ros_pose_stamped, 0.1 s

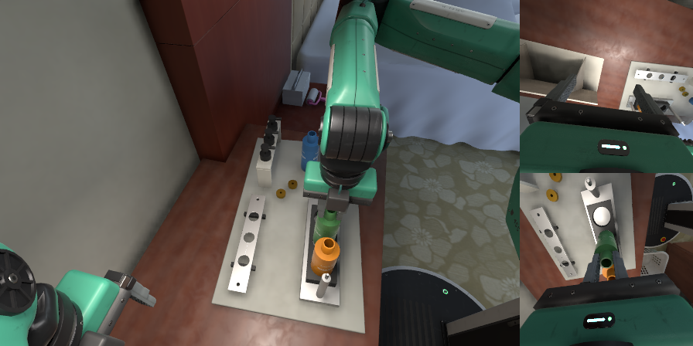R 436 -52 960, -1 -1 -100, -100 -3 1, 24. L 663 252 1062, 0 0 -100, 0 -100 0, 110. Camera 472 227 1414, 22 -59 -78, -96 -26 -7
right_pose: {position: {x: 0.4360, y: -0.0524, z: 0.9604}, orientation: {x: 0.719, y: -0.695, z: 0.001, w: 0.004}}
right_gripper: {position: 0.0240}
left_pose: {position: {x: 0.6626, y: 0.2523, z: 1.0616}, orientation: {x: -1.000, y: 0.000, z: 0.001, w: 0.000}}
left_gripper: {position: 0.1100}

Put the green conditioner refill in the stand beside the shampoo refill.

right_pose: {position: {x: 0.4357, y: -0.0524, z: 0.9557}, orientation: {x: 0.719, y: -0.695, z: 0.000, w: 0.004}}
right_gripper: {position: 0.0000}
left_pose: {position: {x: 0.6625, y: 0.2524, z: 1.0616}, orientation: {x: -1.000, y: -0.001, z: 0.001, w: 0.001}}
